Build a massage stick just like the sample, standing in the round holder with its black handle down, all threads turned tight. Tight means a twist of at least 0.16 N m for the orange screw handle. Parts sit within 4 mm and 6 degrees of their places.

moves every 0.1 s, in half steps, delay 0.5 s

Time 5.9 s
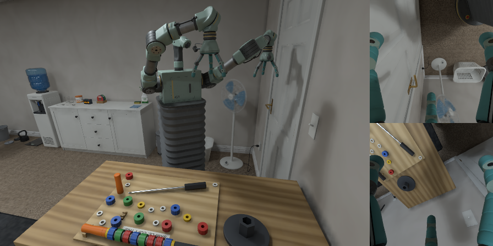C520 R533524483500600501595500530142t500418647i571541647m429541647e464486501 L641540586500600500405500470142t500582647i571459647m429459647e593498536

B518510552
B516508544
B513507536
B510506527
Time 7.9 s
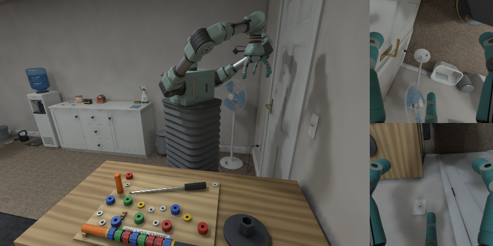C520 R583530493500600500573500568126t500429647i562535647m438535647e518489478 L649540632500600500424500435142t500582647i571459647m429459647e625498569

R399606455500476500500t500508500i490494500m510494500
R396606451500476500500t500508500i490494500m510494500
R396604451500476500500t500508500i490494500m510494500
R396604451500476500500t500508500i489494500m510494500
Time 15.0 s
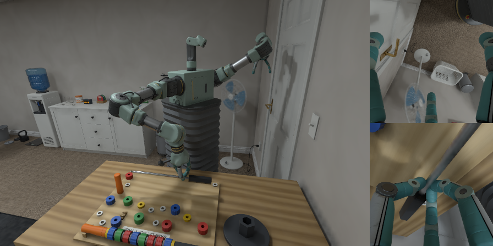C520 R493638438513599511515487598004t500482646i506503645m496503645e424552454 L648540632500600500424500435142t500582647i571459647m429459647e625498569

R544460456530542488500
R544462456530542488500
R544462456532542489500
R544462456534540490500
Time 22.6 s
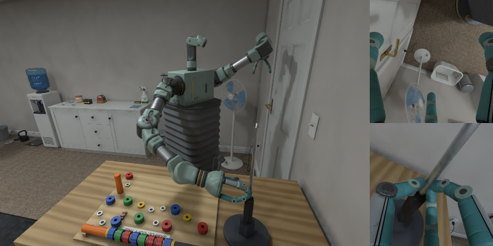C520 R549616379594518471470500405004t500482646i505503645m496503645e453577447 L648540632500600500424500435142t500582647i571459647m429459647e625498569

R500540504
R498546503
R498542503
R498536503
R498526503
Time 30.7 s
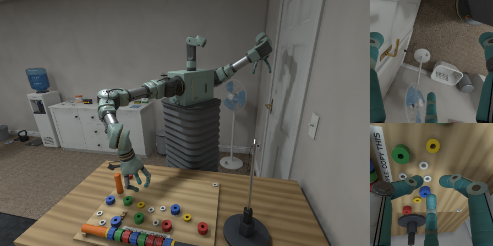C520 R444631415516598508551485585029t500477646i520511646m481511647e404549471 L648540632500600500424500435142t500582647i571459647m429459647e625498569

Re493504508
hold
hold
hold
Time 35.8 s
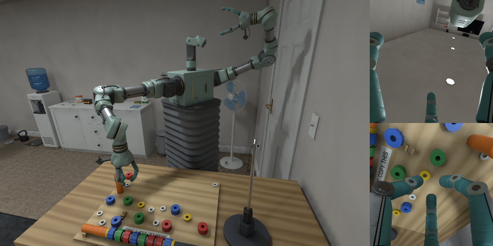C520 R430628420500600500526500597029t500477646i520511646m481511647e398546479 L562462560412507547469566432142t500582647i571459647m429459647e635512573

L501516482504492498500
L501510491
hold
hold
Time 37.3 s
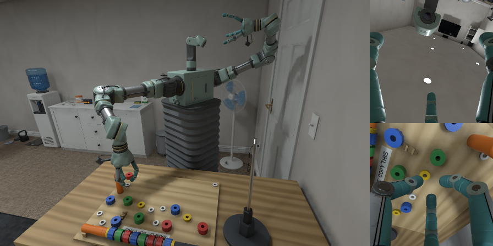C520 R430629420500600500526500597029t500477646i520511646m481511647e398546479 L561472545406510533485574435142t500582647i571459647m429459647e635510577

L482508467488486509500
L472516440479476516500
L465520422474470522500
L463524409470466524500
L461526403468464523500
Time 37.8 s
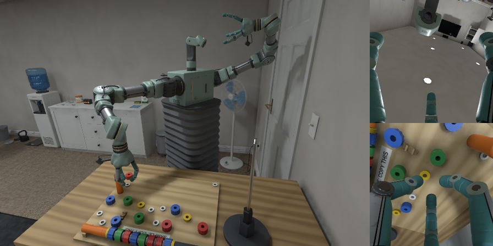C520 R430629420500600500526500597029t500477646i520511646m481511647e398546479 L561472545406510533485574435142t500582647i571459647m429459647e635510578

L462528402466462522500
L464530403467462520500
L467530402467460520500
L469532401468460519500
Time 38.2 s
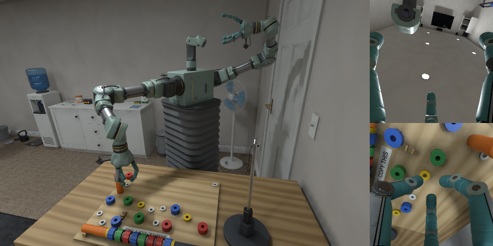C520 R430629420500600500526500597029t500477646i520511646m481511647e398546479 L556475533402504519488564424142t500582647i571459647m429459647e636513575

L475534400468458516500
L479536400469456514500
L485538399468456511500
L488540401470454508500
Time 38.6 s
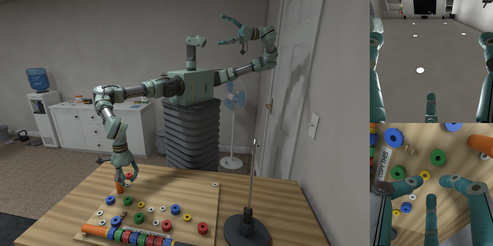C520 R430629420500600500526500597029t500477646i520511646m481511647e398546479 L550479519400495502496550414142t500582647i571459647m429459647e637518572

L493544401470454504500
L497548401472452500500
L502550402473452498500
L505554404475452495500
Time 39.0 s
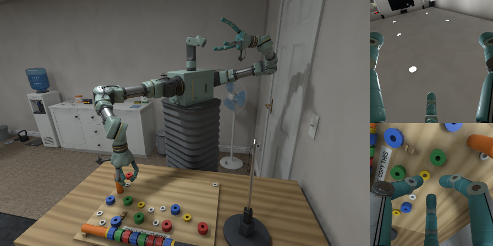C520 R430629420500600500526500597029t500477646i520511646m481511647e398546479 L546484502403485482512535407142t500582647i571459647m429459647e637525566

L510558404476450493500
L510562407478450490500
L514566409480450486500
L516570410482450483500
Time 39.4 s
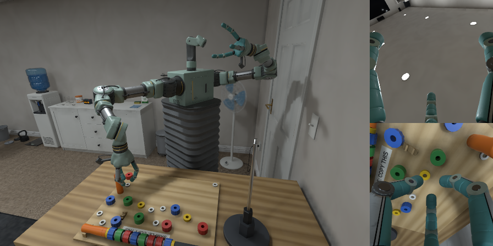C520 R430629420500600500526500597029t500477646i520511646m481511647e398546479 L545492483411478459537519409142t500582647i571459647m429459647e635534559

L516576412484452479500
L520582414488452477500
L520588417492452474500
L523592421494454471500
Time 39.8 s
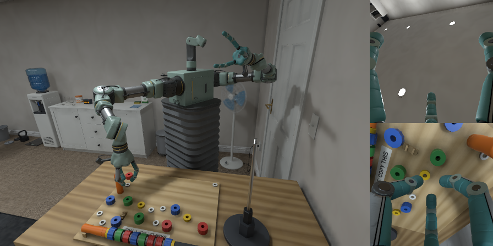C520 R430629420500600500526500597029t500477646i520511646m481511647e398546479 L547501469422475443557508419142t500582647i571459647m429459647e634538556

L524598426497454468500
L525604429501456466500
L525608433505458464500
L523612437509462461500
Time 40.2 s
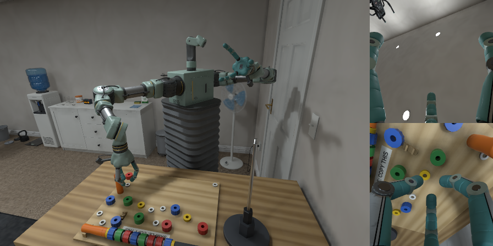C520 R430629420500600500526500597029t500477646i520511646m481511647e398546479 L550513454436478426576495436142t500582647i571459647m429459647e632539552

L521616443511464458500
L521620448513468457500
L520624454516470456500
L520626458521474456500e437476445
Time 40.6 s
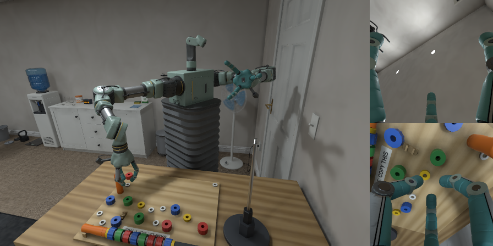C520 R430629420500600500526500597029t500477646i520511646m481511647e398546479 L554529441453485413587480456142t500582647i571459647m429459647e628535547

L516628465523476456500e431476444
L514628471525480457500e425476442
L513630478528482456500
L514630480528484456500
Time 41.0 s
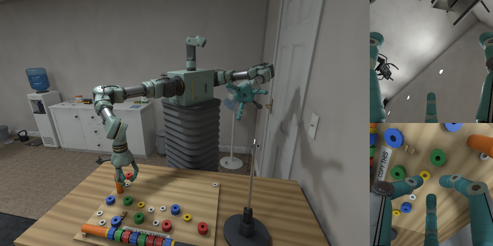C520 R430629420500600500526500597029t500477646i520511646m481511647e398546479 L557548431468499405588463471142t500582647i571459647m429459647e622531541

L512632484531486455500
L511630485531488455500e428528449
R501496503 L510630487532490456500e437546454
L508626491533490459500e446568457
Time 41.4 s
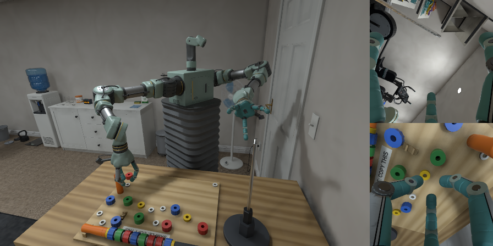C520 R430629420500600500526500597029t500477646i520511646m481511647e398546479 L561571425483519403579444476142t500582647i571459647m429459647e610527531

L506612494530492464500e449562464
L504590498523494472500e455556469
L503558499516496481500e467536481
Le479522488
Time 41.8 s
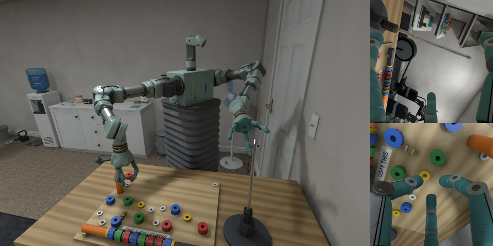C520 R430629420500600500526500597029t500477646i520511646m481511647e398546479 L563593422496536407566431470142t500582647i571459647m429459647e599529523

hold
hold
hold
hold
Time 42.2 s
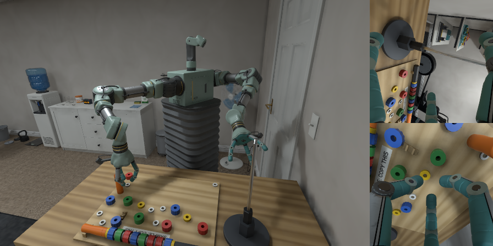C520 R430629420500600500526500597029t500477646i520511646m481511647e398546479 L564608420506548412556426463142t500582647i571459647m429459647e594536519

hold
hold
L499494502
hold
hold
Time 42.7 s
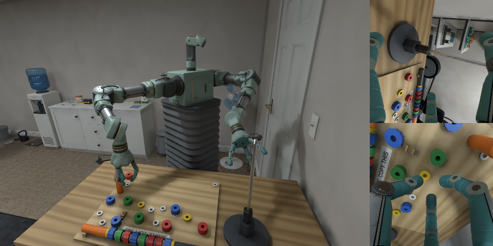C520 R430628420500600500526500597029t500477646i520511646m481511647e397546479 L564611420508550414554425462142t500582647i571459647m429459647e592539518

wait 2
Rt500497501i503502501m497502501
Rt500483505i515509505m485509505
Rt500462505i533519505m467519505
Rt500453500i540523500m457525499
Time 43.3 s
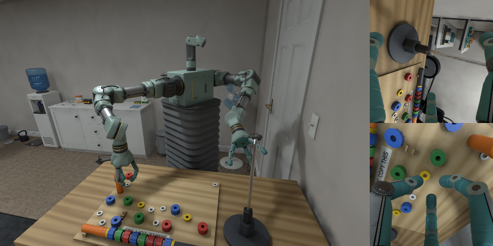C520 R430629420500600500526500597029t500477646i520511646m481511647e398546479 L564610420508550414554425462142t500582647i571459647m429459647e591538518

Rt500462496i536521495m464521495
Rt500478495
Rt500489497
hold
hold
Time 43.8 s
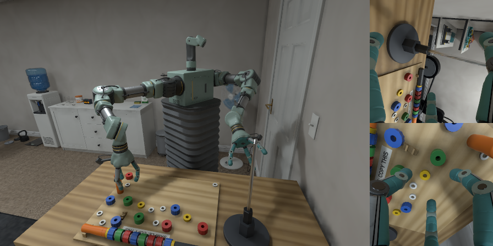C520 R430629420500600500526500597082t500449652i542524652m458524652e398546479 L564610420508550414554425462142t500582647i571459647m429459647e591538518

B501500499
Rt500501500 B507504495
B517509488
B529516480
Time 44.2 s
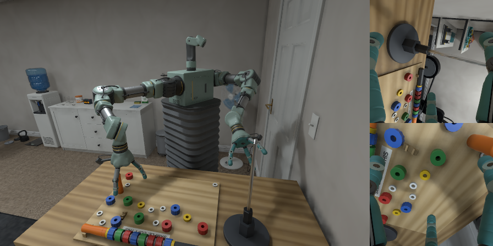C520 R430629420500600500526500597142t500418647i570541647m430540647e398546479 L564610420508550414554425462142t500582647i571459647m429459647e591538518

B539521472
B548525467
B553527464
B554527463
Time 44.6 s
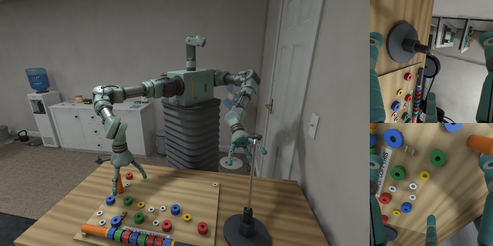C520 R429629421501600500526500596142t500418647i571541646m430541647e398546479 L563610419508550414553425461142t500582647i571459647m429459647e592538517

B551526464
B546523467
B538519473
B529513480
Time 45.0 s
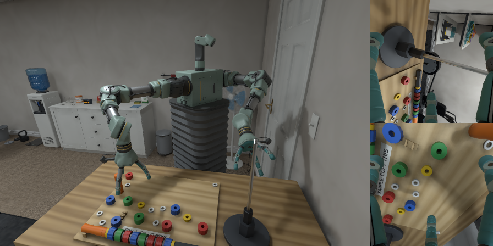C520 R435628420500600500534500594142t500418647i571541646m430541647e406546481 L569610408501550413550425457142t500582647i571459647m429459647e603539506

B518506489
hold
L490510485
hold
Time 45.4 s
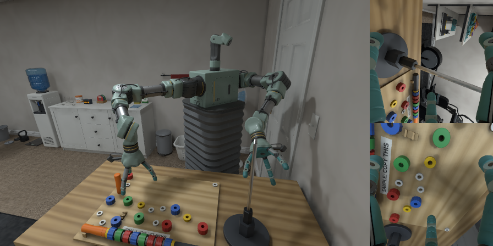C520 R442627421500600500544500590142t500418647i571541646m430541647e421546483 L574609395491550414546425452142t500582647i571459647m429459647e618539485

hold
hold
hold
hold
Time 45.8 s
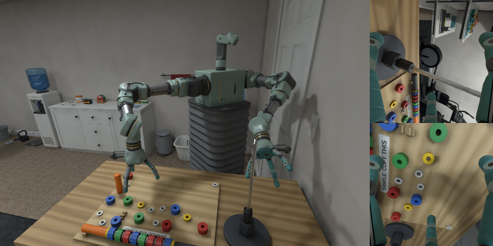C520 R443627420500600500545500589142t500418647i571541646m430541647e424547482 L574609392490550414545425451142t500582647i571459647m429459647e618539481

hold
hold
hold
hold
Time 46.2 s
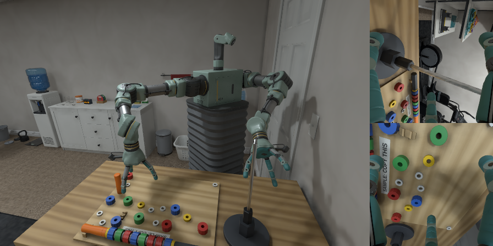C520 R442627420501600500545500589142t500418647i571541646m430541647e424547480 L573609393490549414544425452142t500582647i571459647m429459647e618540480

hold
hold
R500522496t500504500i496498500m503498500 L500504493 B500500500
R499540497500498500500t500512500i489494500m510494500
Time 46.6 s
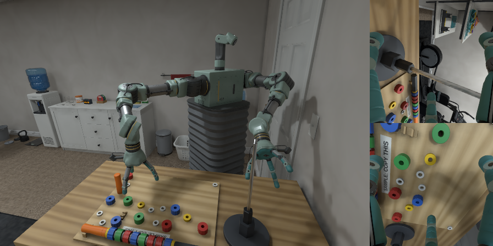C520 R443628420500600500545500589142t500418647i571541646m430541647e425547480 L574609392490550414545425452142t500582647i571459647m429459647e618540480

R498560499t500512500i490494500m510494500
R497566501500498500500t500510500i490494500m509495500
R497572498500496500500t500506500i490494500m509495500
R498572499t500505500i490494500m509495500
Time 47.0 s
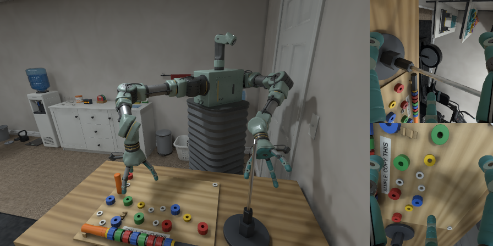C520 R443628420500600500545500589142t500419647i569540647m431540647e425547480 L574609392490550414545425452142t500582647i571459647m429459647e618540480

R497572498t500505500i490494500m509495500
R498572499500498500500t500507500i490494500m509495500
R497570498500498500500t500508500i490494500m509495500
R498562496t500508499i490494497m509494499
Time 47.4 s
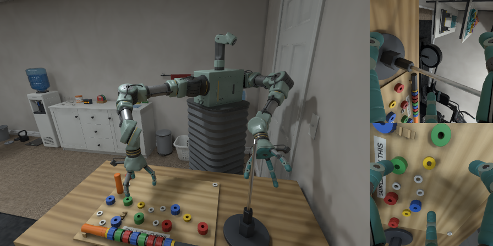C520 R443637420500600500544500590115t500433647i556532647m443533647e426548477 L573609392490550414545425452142t500582647i571459647m429459647e618540480

R497546498500498500500t500508500i490494493m510494497
Rt500508500i489494489m510494492
Rt500509500i490494489m511494488
Rt500511494i496498494m509495489
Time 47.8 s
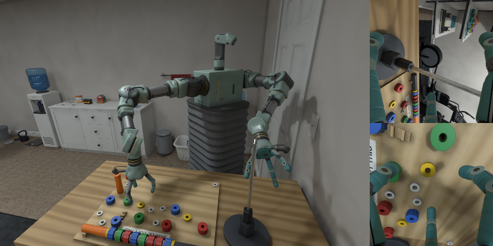C520 R443648421500600500543500590091t500442647i543525647m454526647e428550473 L573609392490550414545425452142t500582647i571459647m429459647e618540480

Rt500512491i497498497m504498495
Rt500512488m502499498
Rt500510496i497498498m503498498
Rt500508501i490494495m511494494
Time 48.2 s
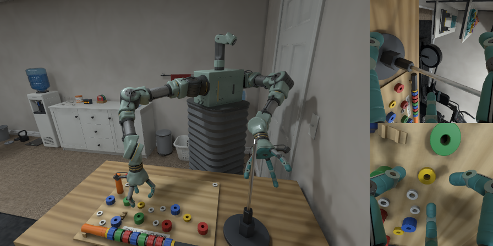C520 R442653421500600500542500591066t500451647i531518638m466519641e430552471 L573609392490550414545425452142t500582647i571459647m429459647e618540480

R497506494t500497502i501500500m500500499
R496508491t500499495i503502501m497502501
R495510488t500499495
R495510488
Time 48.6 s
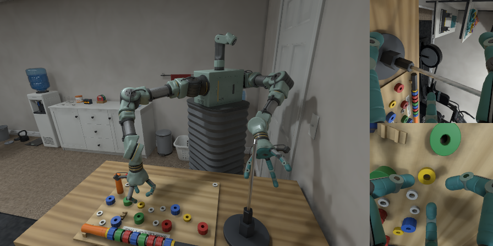C520 R443653421500600500542500591046t500468636i526515633m473515633e430552471 L573609392490550414545425452142t500582647i571459647m429459647e618540480

Rt500501499
hold
hold
R499530495
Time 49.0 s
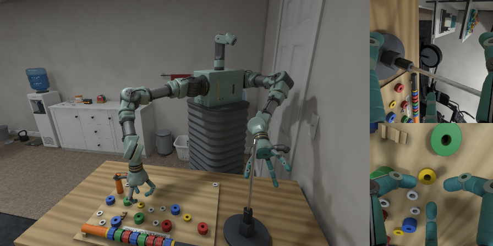C520 R442653420500600500542500591044t500468635i525514632m475515632e430552471 L573609392490550414545425452142t500582647i571459647m429459647e618540480

R498554492
R499570490503500499500
R498566492t500502500i497498501m503498501
R498548492t500503500i496498501m504498501
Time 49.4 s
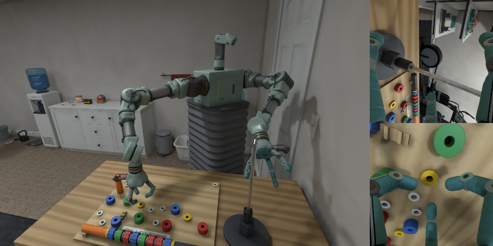C520 R442654419500600500542500591045t500469633i526515632m474515632e430552470 L573609392490550414545425452142t500582647i571459647m429459647e618540480

R498532496t500506500i496498500m504497500
Rt500505500i495497500m505497500
Rt500504500i495497500m505497500
R496506495t500503500i495497500m505497500
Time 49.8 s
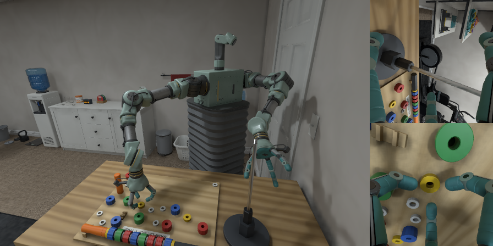C520 R442662419500600500542499591044t500470633i526515633m474515633e434556465 L573609392490550414545425452142t500582647i571459647m429459647e618540480

Rt500503500i498499500m505497500
Rt500500499i497499498m503499498
Rt500502497i494497496m505497496
R496504495t500503497i493496495m506496495
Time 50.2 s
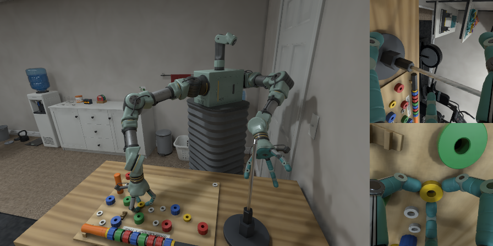C520 R443665419500600500542499591031t500476633i520512633m480512633e435557464 L573609392490550414545425452142t500582647i571459647m429459647e618540480

R498484496
R499460497i494497497m506498497
R508424493
R521400487
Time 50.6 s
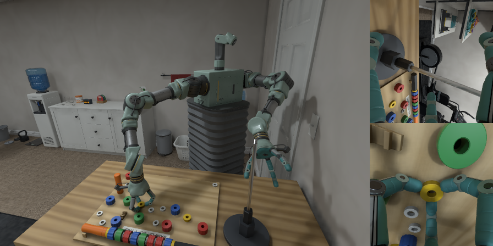C520 R443665419500600500542499591029t500476633i519511633m481511633e435557464 L573609392490550414545425452142t500582647i571459647m429459647e618540480

R548390477500496500500
R574394469500492500500
R595404460500488500500
R607414456500488500500
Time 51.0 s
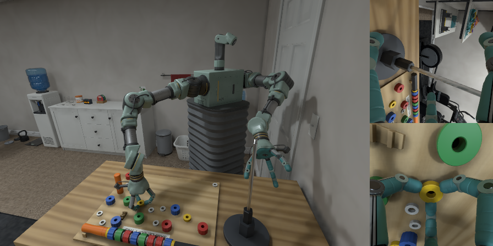C520 R443662419500600501542499591028t500477632i519510632m481510632e434556465 L573609392490550414545425451142t500582647i571459647m429459647e618540480

R614420455502486501500
R617422454502484501500
R616420456503484499500
R611414456501484498500e536484454 Le518490506
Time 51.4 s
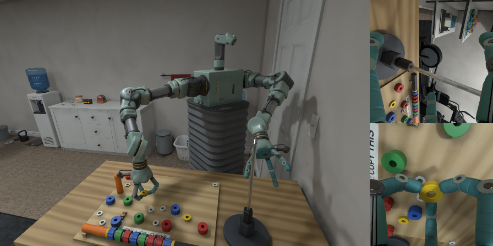C520 R452643415500600500539500592028t500477632i519510632m481510632e431551469 L573609392490550414545425452142t500582647i571459647m429459647e618540480

R607408458501486498500
R603404458500486500500
R599398461500486500500
R597396461500486500500 L500500493
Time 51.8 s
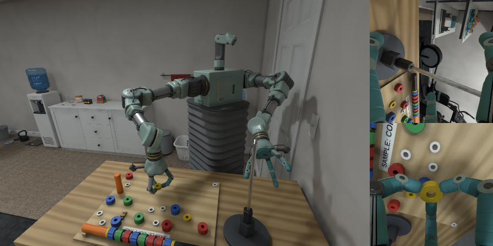C520 R468632410500600500533500594028t500477632i519510632m481510632e434551465 L573609392490550414545425452142t500582647i571459647m429459647e618540480

R593392464500488500500 L500482493e528482507
R590388464500488500500 L499458490e538474510
R586384464500488500500 L500432488e545460514
R584382468500488500500 L499412486e548456516
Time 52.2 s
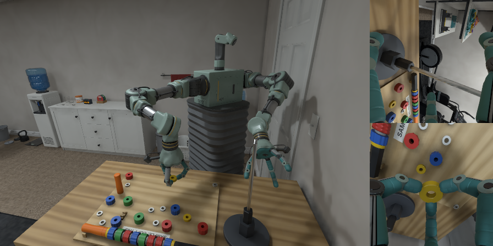C520 R487615403500600500524500597028t500477632i519510632m481510632e443548454 L573609392490550414545425452142t500582647i571459647m429459647e618540480

R582382467502488501500 L500402484e543446518
R581382468502490501500 L501396482e535434520
R582380467503490499500 L499396481e520422521
R582382467501490498500 L498402480500502500500e510416522
